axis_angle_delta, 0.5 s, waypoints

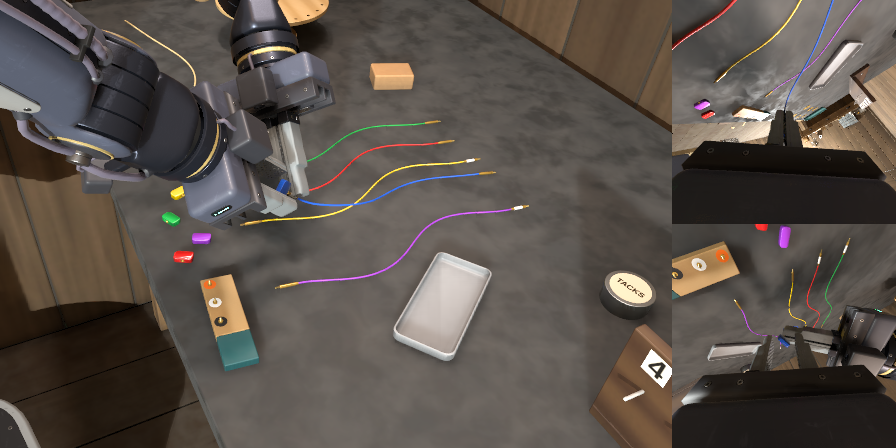R 503 -269 102, 70 8 -71, 29 87 39, 30. L 531 -258 83, -24 -72 -64, 58 -64 50, 2. Camera 221 -683 497, 49 57 -66, 79 -61 6

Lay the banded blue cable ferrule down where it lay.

right position: 0.0 0.0 0.0; rotation: 0.70 0.07 -0.71 67.2
left position: 0.0 0.0 -0.1; rotation: 0.61 -0.63 -0.47 0.7; gripper: 0.0
